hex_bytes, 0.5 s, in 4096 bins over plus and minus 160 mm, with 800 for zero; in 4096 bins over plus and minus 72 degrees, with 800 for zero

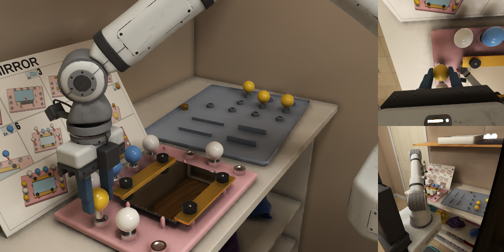R -158 403 579, 0 100 0, 51 0 86, 37. Base. Camera 475, 0 41 91, 100 0 0

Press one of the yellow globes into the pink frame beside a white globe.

7DD800862800800800C0C800800800
